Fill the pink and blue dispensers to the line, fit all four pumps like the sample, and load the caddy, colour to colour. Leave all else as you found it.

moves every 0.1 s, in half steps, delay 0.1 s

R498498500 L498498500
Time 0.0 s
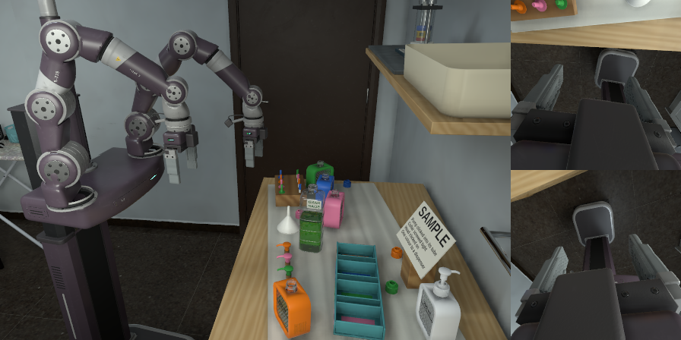C524 R449610495500600500471500404094e389518489 L496633572499600500470500405094e443531575

R496492500 L498492500
R496478500e500482500 L498478500e498482500
R498462500e500464500 L496462500e500464500
R498454500e502454500 L496452498e500454500
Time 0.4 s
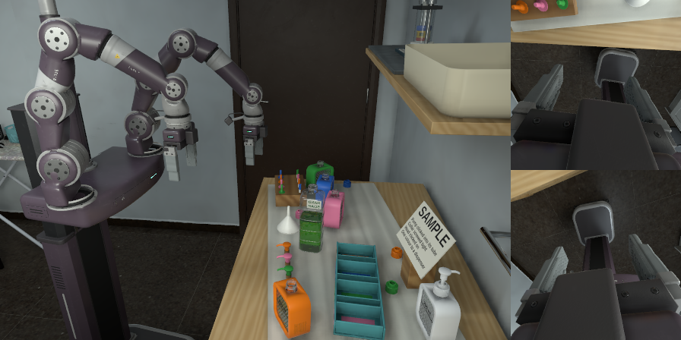C524 R449606495500600500471500404094e388517489 L496630572500600500470500405094e442529575

R498454500e500456500 L498454498e500456500
R498462498e502458500 L498460500e504460500
R498478498e504472500 L498476500e504474500
hold
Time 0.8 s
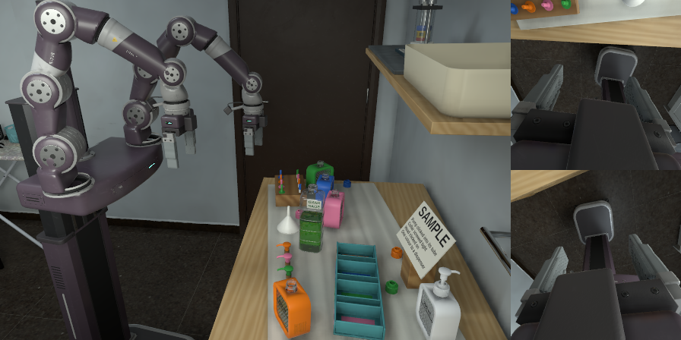C524 R449598495500600500471500404094e388508489 L496621572499600500470500405094e443520575

hold
hold
R496496500
L496498500
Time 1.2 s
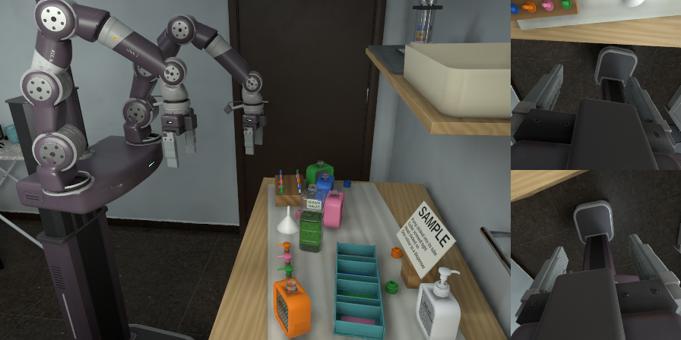C524 R449598495500600500471500404094e389507489 L496621572499600500470500405094e443519575

R496508484498500496500 L482496490498500492500
R495524462496500488500 L463494473496500484500
R489536438496500482500 L447492461493500476500
R488542424495500476500 L441490457491500470500
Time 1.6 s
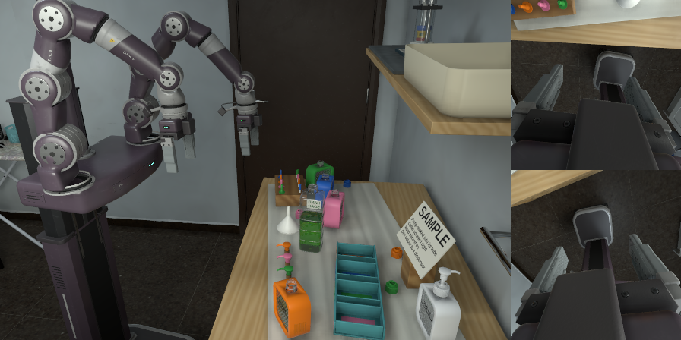C524 R449601490505600498471500404094e387507488 L492621569507600498470500404094e438516575

R490544420493500472500 L441490457491500468500
R492544422491500472500 L443490459491500470500
R494542426491500474500 L449492463493500476500
R493536434491500476500 L457492469494500482500
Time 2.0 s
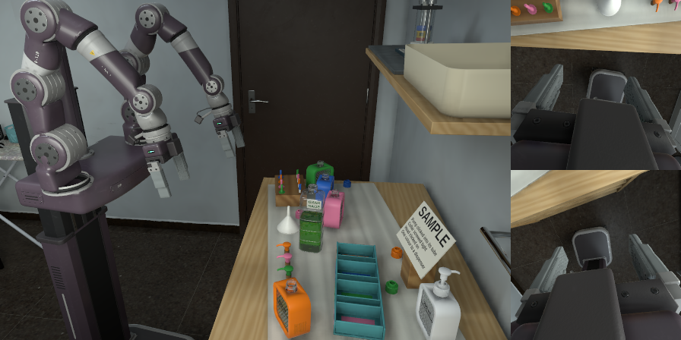C524 R447611473523597494471501404094e384507485 L479619560529595492471501404094e421511574

R495532444492500480500 L472494479494500488500
R495528450494502486500
R495516464496502492500
R496506482
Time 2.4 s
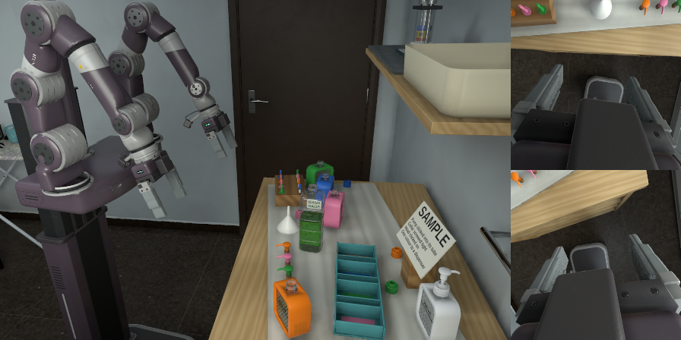C524 R446618463535593490471501404094e385508482 L475618557537592489471500404094e413509574

R498500494498500498500
hold
hold
hold
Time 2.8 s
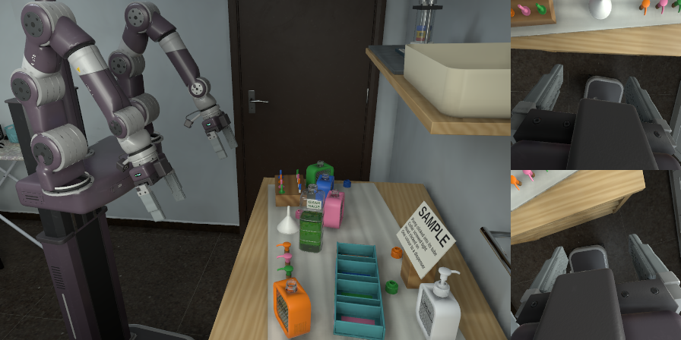C524 R446618461536593489471500404094e385509482 L475618557536593489471500404094e413509574

hold
B502500501
B510502504
B523506509
B538509515
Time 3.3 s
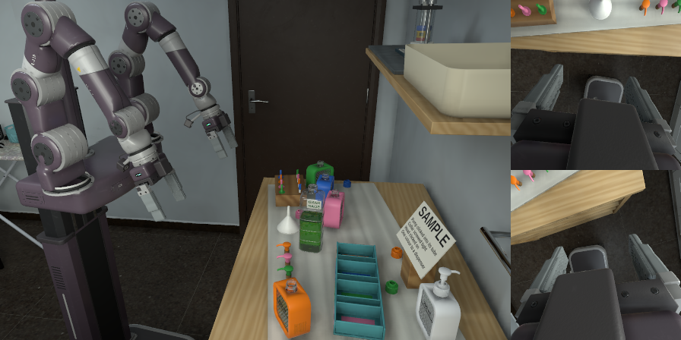C524 R446618461536593489471500404094e387509482 L475618557536592489471500404094e414509574

B550512520
B557514524
L506502500 B559515525
B557514524
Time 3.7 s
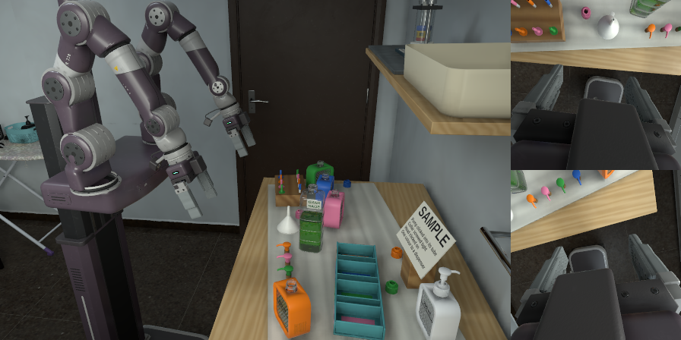C524 R471618464537593491476500403094e410509482 L495618562537593491476500403094e432509575

B550512520
B540510516
B527507511
B513503506
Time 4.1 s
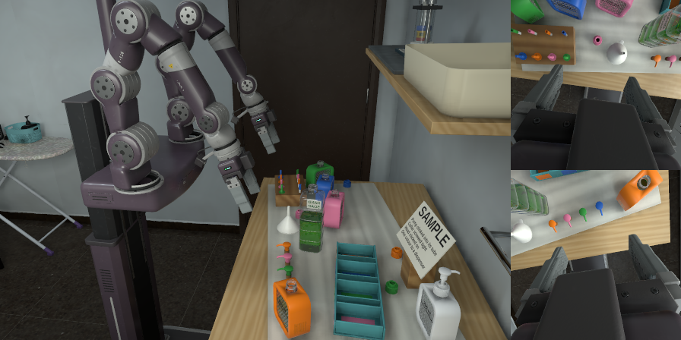C524 R498618470537593493482500402094e434509483 L515618568537593493482500402094e451509578

hold
hold
hold
hold
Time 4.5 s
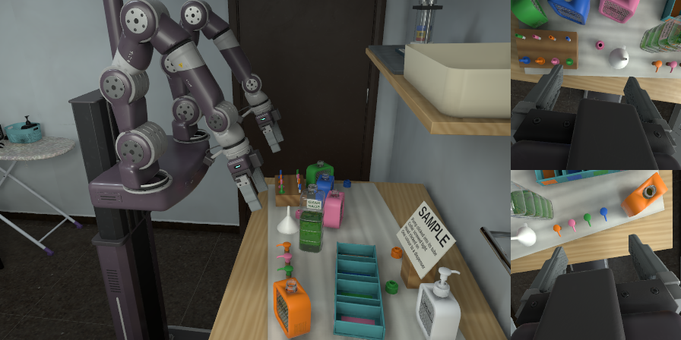C524 R500618471537593494483500401094e438509484 L517618570537593493483500401094e453509578

hold
hold
hold
L496498500
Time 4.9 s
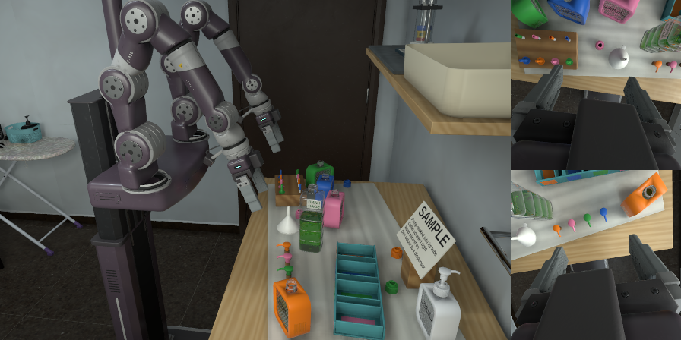C524 R501618471537593494483500401094e439509484 L518618570537593493483500401094e454509578

hold
hold
R487506474496496504500 L522514492498486504486
R471512449492492510500 L544528483496470508500
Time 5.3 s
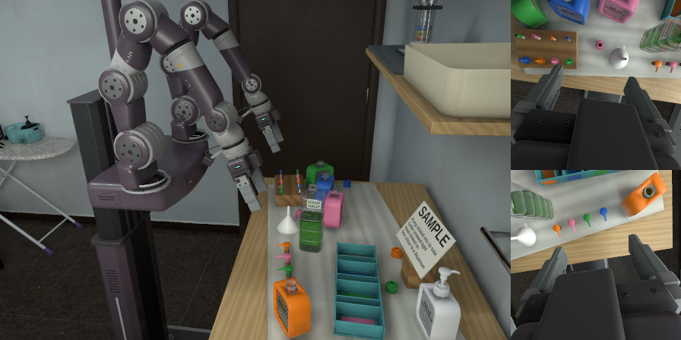C524 R501618471537593494483500401094e439509484 L517618570537593493483500401094e454509578

R463518443486488516500 L563540475494456512500
R459524449480482522500 L571546472492446514500
R459530471477480526500 L575550470490438516500
R460534491477480526500e522514502 L577550468488432518500
